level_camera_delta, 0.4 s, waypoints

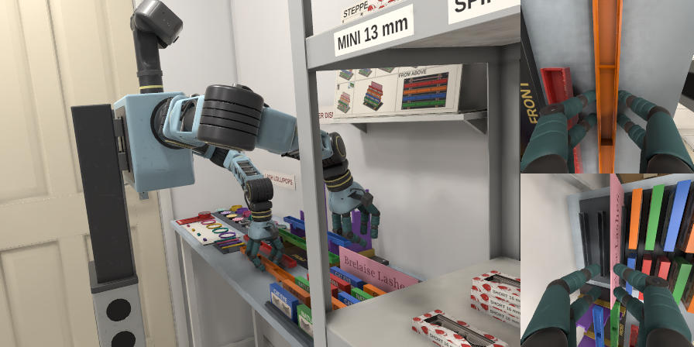R 208 294 909, 34 93 16, -85 38 -38, 16, tips 19 -16 131, 19 16 131, -19 16 131, -19 -16 131. L -22 436 1161, 0 100 0, -91 0 -41, 24, tips 19 20 131, 19 -21 131, -19 -20 131, -19 20 131. Base. Camera 451, -1 14 99, 100 9 0

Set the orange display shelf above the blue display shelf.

R500500500501501501501t500500500i500501500m500501500r500499500 L499494501501500499482t500485495i500520492m500522492r500479492 B501501500
